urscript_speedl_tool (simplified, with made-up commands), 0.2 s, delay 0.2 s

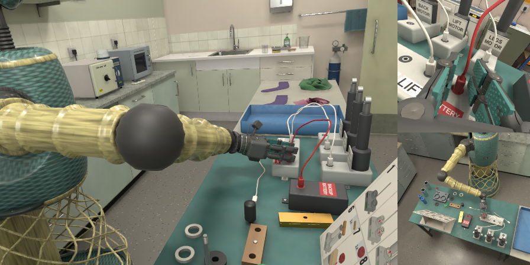R 265 434 863, 96 27 1, 1 -1 -100, 26. Camera 519, -3 36 93, 100 9 0

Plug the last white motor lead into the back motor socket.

speedl(in_tool([0.001, 0.032, -0.141, 0.35, -0.44, -0.13]), a=5)
rq_move(197)
